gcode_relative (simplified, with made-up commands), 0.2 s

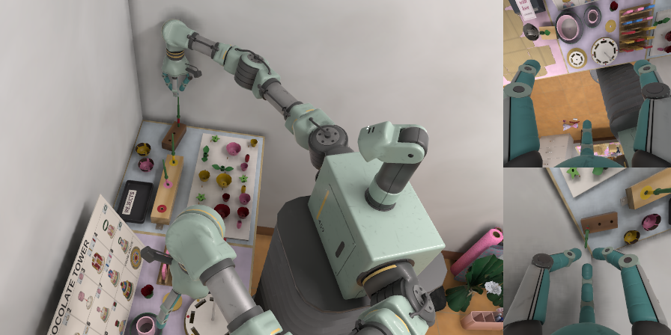R 369 -754 223, 0 0 -100, 96 28 0, 21, tips 0 -19 146, 16 9 147, -16 9 146. L 446 99 459, 0 0 -100, 0 -100 0, 142, tips 0 82 147, 71 -41 147, -71 -41 147. Base. Camera 506 425 1291, -23 -58 -78, -96 24 11

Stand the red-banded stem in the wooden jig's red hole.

T1 G91 G1 X-2.2 Y1.2 Z-10.2 A0.0 B0.0 C0.0 S20.8
